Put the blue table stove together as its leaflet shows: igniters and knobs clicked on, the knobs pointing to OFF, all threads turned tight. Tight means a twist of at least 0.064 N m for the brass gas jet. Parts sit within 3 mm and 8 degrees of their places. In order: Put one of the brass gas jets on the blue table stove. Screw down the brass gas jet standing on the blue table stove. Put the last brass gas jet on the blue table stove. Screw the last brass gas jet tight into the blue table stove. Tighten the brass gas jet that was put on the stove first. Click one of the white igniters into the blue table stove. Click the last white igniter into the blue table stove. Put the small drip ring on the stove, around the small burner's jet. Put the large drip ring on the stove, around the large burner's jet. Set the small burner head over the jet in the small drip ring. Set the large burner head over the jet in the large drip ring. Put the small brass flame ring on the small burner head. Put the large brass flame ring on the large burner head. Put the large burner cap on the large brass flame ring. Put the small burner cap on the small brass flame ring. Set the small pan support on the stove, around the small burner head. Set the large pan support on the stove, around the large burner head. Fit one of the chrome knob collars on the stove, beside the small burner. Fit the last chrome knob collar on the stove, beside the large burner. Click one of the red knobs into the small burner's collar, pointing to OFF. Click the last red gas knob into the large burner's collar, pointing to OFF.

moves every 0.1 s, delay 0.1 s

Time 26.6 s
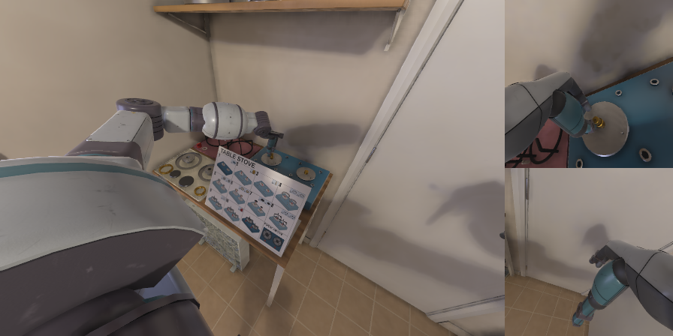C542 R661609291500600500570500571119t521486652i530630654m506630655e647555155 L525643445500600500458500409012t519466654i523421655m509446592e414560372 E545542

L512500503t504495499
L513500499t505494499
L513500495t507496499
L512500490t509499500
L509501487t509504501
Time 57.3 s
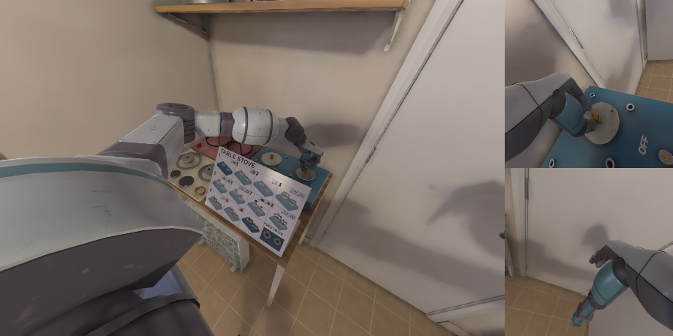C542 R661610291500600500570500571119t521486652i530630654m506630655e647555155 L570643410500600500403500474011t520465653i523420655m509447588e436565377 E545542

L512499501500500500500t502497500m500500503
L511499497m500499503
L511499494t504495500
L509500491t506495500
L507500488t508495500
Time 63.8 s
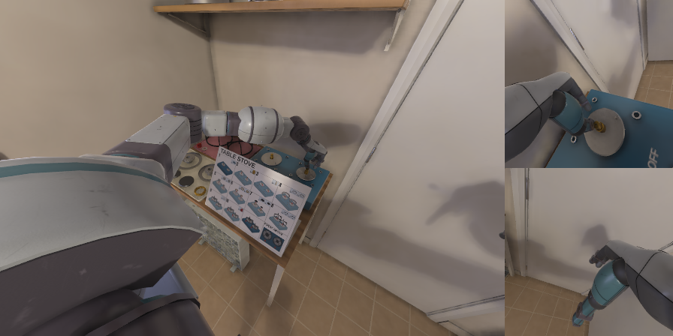C542 R661610291500600500570500571119t521486652i530630654m506630655e647555155 L575643411500600499403500474007t518461653i523420655m509446592e442566377 E545542

L503501487t506500500
L499501487t506503501
L495501489t504505501
L492501492t502506501
L490501496t499505501
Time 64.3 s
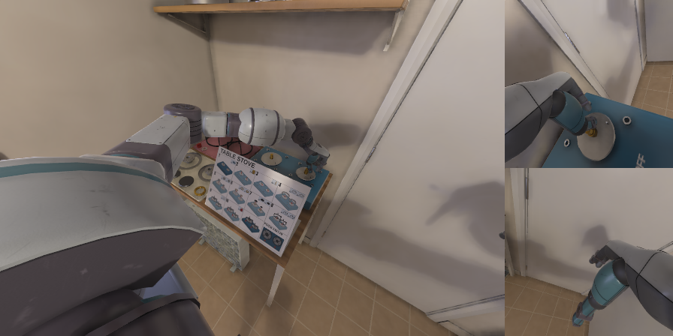C542 R661610291500600500570500571119t521486652i530630654m506630655e647555156 L575643406500600500403500474006t525459652i523420655m509446592e441566378 E545542

L489501500t497504501
L490500503t496504501
L491500507t495503500
L493500510t494502500
L496500513
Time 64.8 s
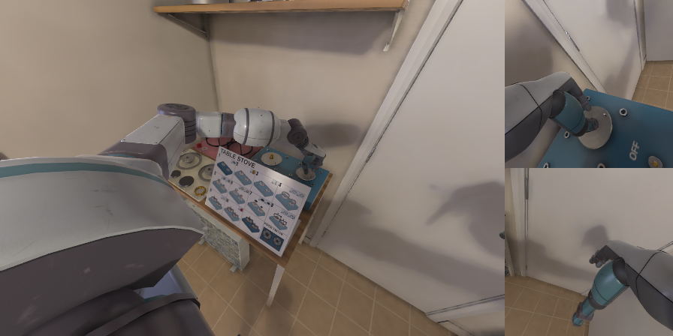C542 R661610291500600501570500571119t521486652i530630654m506630655e647555156 L571643406500600500403500474012t525465654i523420655m509446592e437566377 E545542

L501499513t494498499
L506500511t495496499
L509500507t498496499
L511500504t500496499
L511499500t502496500e510498502
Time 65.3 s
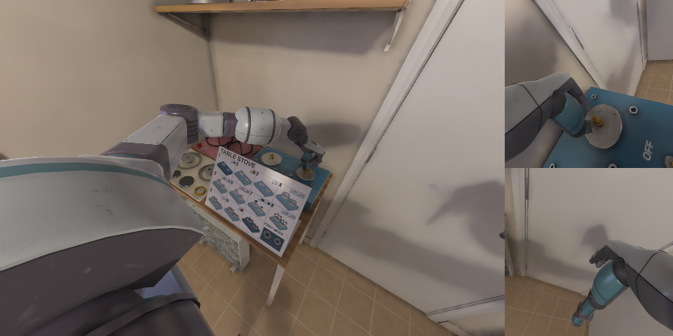C542 R661610291500600500570500571119t521486652i530630654m506630655e647555155 L572643411500600499403500474011t517465653i523420655m509446592e440566377 E545542

L510500496
L508500494t504497500
L506501490t506498500
L504501488t507500500
L499501487t508502501
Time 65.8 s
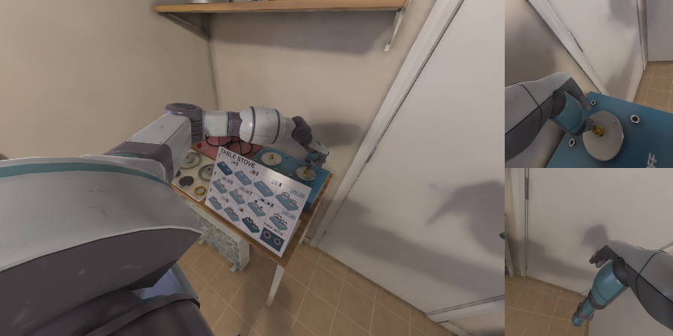C542 R661610291500600500570500571119t521486652i530630654m506630655e647555155 L576643408500600499403500474004t518458652i523420655m509446592e443566378 E545542

L494502488t507505502
L491501491t504506502
L489501496t501506501
L489500500
L490501503t498503500
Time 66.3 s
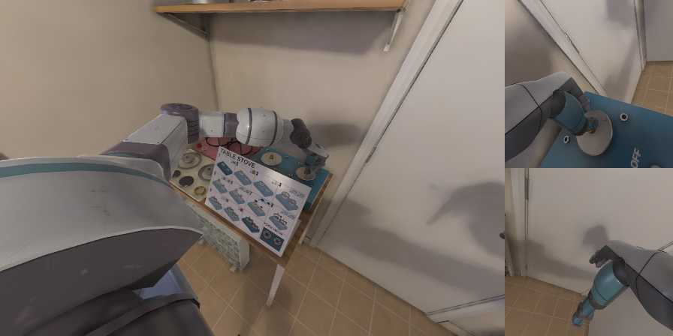C542 R661610291500600500570500571119t521486652i530630654m506630655e647555155 L573643405500600500403500474010t526463654i523420655m509446592e439566377 E545542

L492500507t497502500
L494500509t495501500
L497499511
L500500512t494498500
L505500512t494496499
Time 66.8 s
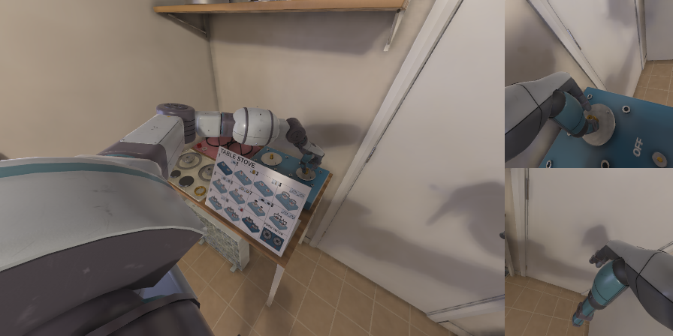C542 R661609291500600501570500571119t521486652i530630654m506630655e647555155 L570643409500600499403500474015t523469654i523420655m509446592e437566377 E545542

L507500509t496494499
L506500504t499494499
Lt501494499
Lt502496499
hold
